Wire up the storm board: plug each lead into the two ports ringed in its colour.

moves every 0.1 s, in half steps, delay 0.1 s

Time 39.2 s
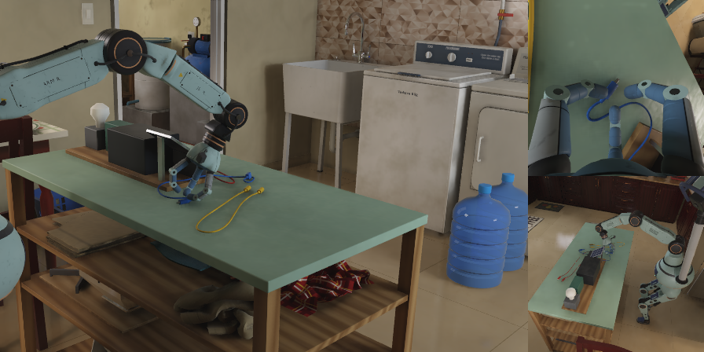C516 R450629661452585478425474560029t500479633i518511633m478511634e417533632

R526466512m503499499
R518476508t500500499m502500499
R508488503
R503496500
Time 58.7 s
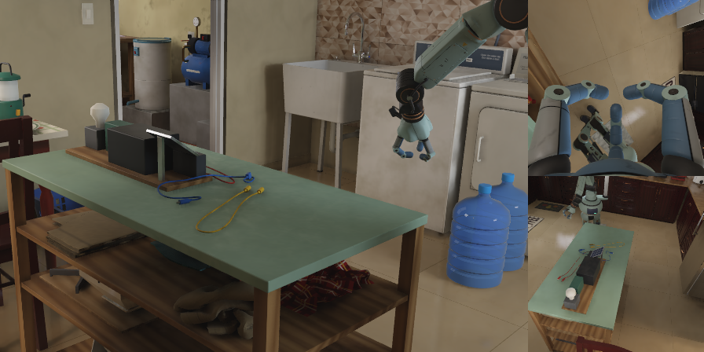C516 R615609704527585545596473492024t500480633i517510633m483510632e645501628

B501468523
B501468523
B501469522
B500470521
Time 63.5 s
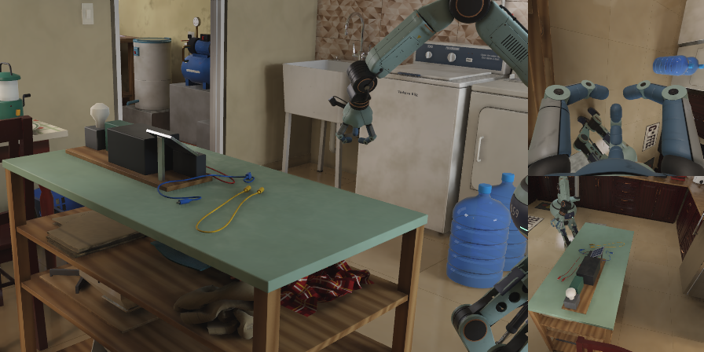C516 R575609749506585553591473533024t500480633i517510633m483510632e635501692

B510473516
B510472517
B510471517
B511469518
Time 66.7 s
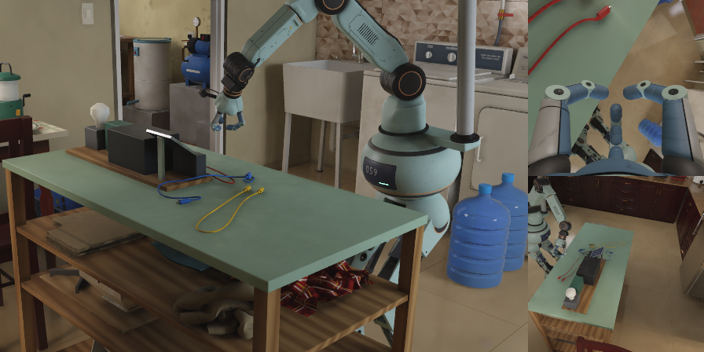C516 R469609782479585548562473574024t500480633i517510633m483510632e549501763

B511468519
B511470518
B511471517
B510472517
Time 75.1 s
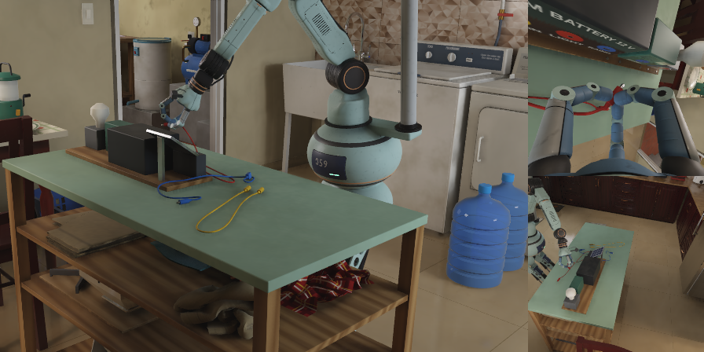C516 R424605773440580502456465583007t500486633i506502628m489509633e520491784

R493464434490424509500
R493482444501424510500
R495498459504436507500
R496508474504456504500t500507495i499500501m506492494
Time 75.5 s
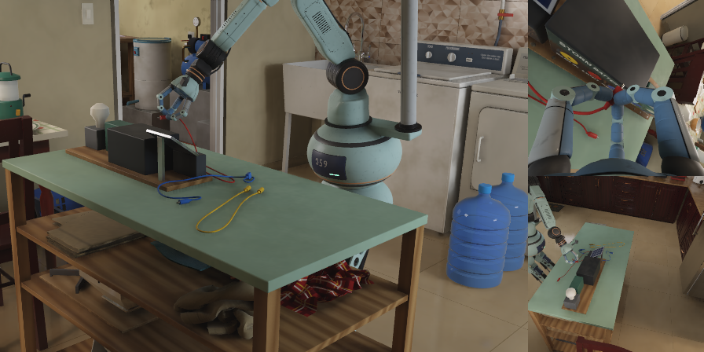C516 R424597759444576467426472561007t500486633i506502628m489509632e520490788

R497508487504472504500t500506496i501501502m505493495
R498504494503486503500t500505497i502502503m504493496
hold
R500500500t500505496i500501501
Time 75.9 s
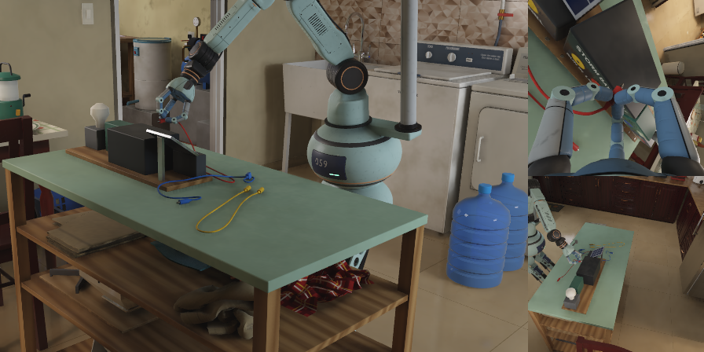C516 R424599753454576454412467535008t500486633i507503629m489509633e516492789

Ri499500500m503493496
hold
hold
R496506493505498493500
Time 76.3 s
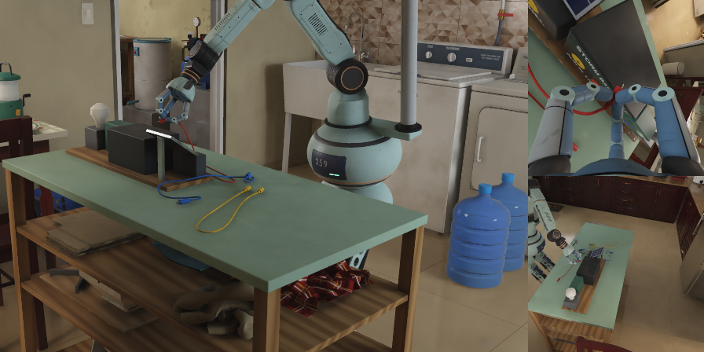C516 R424599753454575454412467535008t500486633i507504630m489509633e516492789

R491510490509498489500
R488514489512500487500
R486514491513502488500
R490512495509502492500
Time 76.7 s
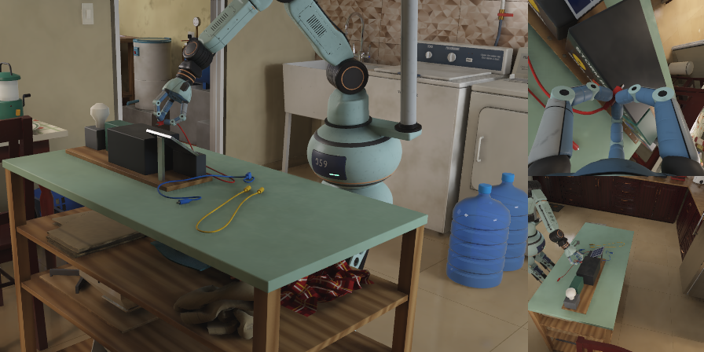C516 R422601752459581458410471532008t500486633i507504630m489508633e514495788

R497510497t500504498i500499500m503495498
R503508500494500505500t500501499m501499499
R503508500488500511500t500499500i501501501m500501500
R503510503485500516500t500496500i503502501m498502500
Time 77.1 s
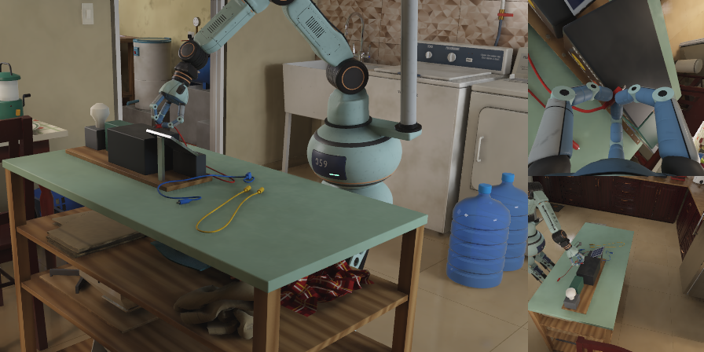C516 R421603751460583460409472532008t500486633i507504629m488508633e513496787

R504514502483500517500t500494500i505503501m495503500
R503514503483500517500
R498514504483500517500t500506500i503501503m504495500
Rt500506500i503501503m504496500
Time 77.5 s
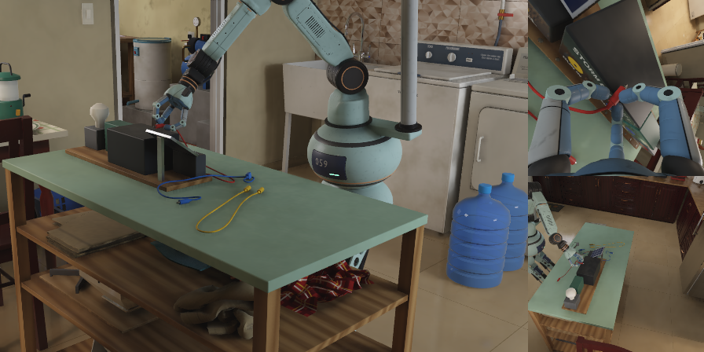C516 R422604751451572450413466536019t500481633i512508629m485511633e512496788

R499508501497500503500t500506500i503501503m504496500
Rt500501499m501499499
Rt500502498i496498498m503498497
Rt500503498i492496496m506496496
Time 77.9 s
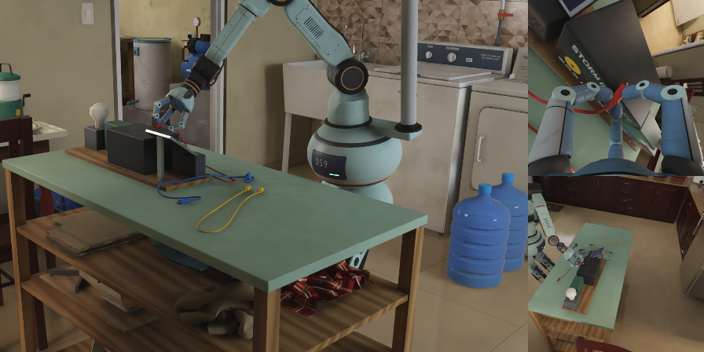C516 R421604752448567447415463538016t500486633i517509632m488508633e511497789

R500504500500500500500t500504498i491495495m506496496
R501506499494500505500m506496496
R503506497487500512500t500505497
R504506499478500520500m507496496
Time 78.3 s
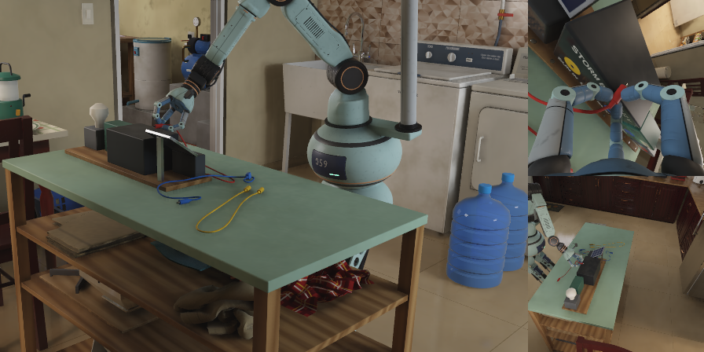C516 R421604751446565446416462538013t500487633i514508630m489507633e511497789

R503506503471500528500
R500506506471500531500
R500502506471500531500
R501498507474502528500
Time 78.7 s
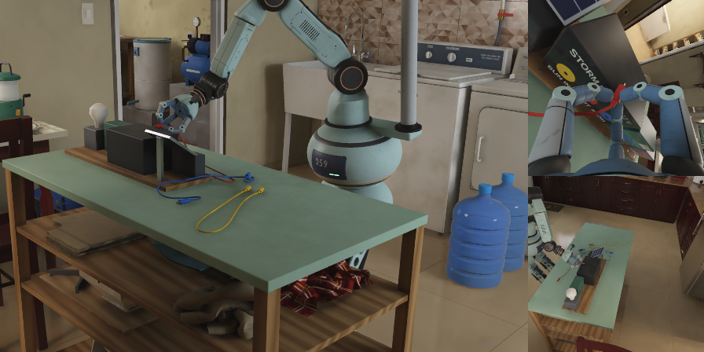C516 R422604751437542435423455546011t500487632i513507630m490508633e505502791

R508496512480502523500
R520494522488502513500i497499499m505495495
R528492529494500505500t500503498i498500500m504495496
R527496527t500502498i499500500m503496497
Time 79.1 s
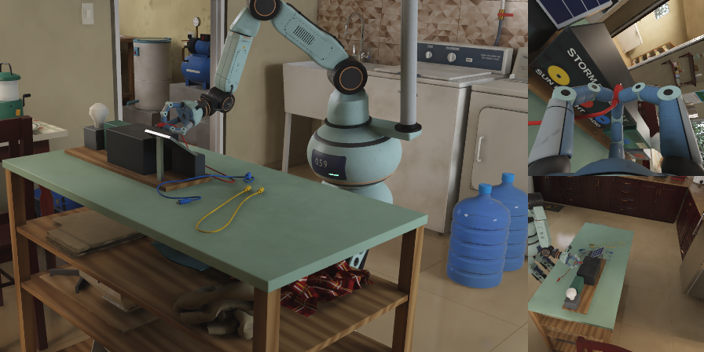C516 R423603753431523431431451553009t500487632i511506629m490508633e500508792

R520500522
R511500512
Rm502496497
hold
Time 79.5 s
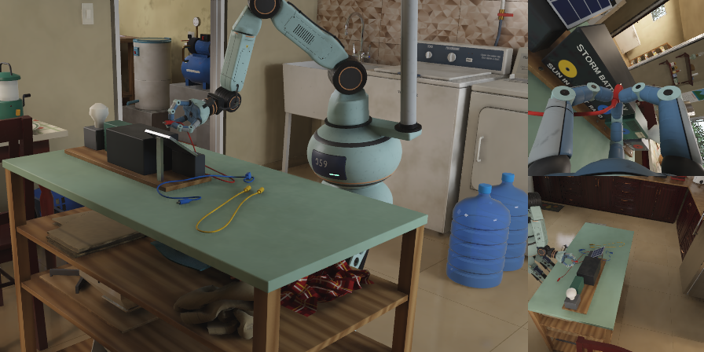C516 R428602758431521431431451554010t500487632i511506630m490507632e500507795

hold
hold
R501512501t500505497i496498498m506494496
R503528503499500501500t500508495i493496495m510492492
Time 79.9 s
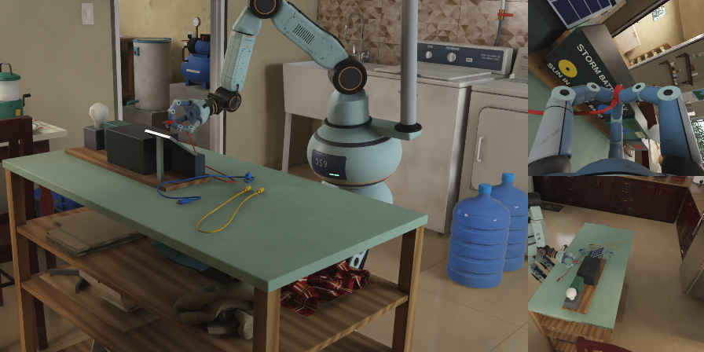C516 R428602758431521431431451554010t500487632i511507630m490507632e500507795

R504546504497500503500
R505562506496500504500t500509495i492495495
R508570506496500504500m510492493
R508568506496500504500
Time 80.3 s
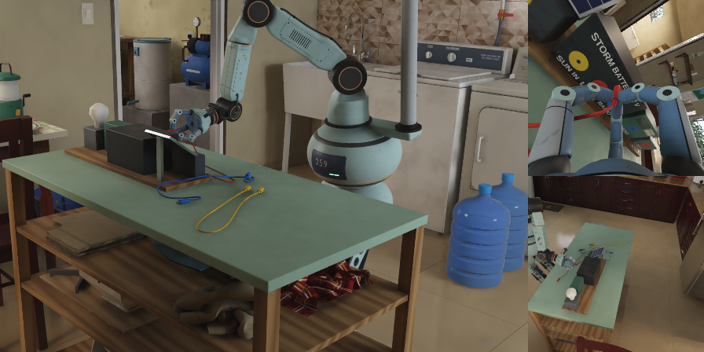C516 R429611759431518430432451555008t500487632i510506629m490507632e494516795

R507550505497500505500m510491492
R504534504
R503516503
R501506501
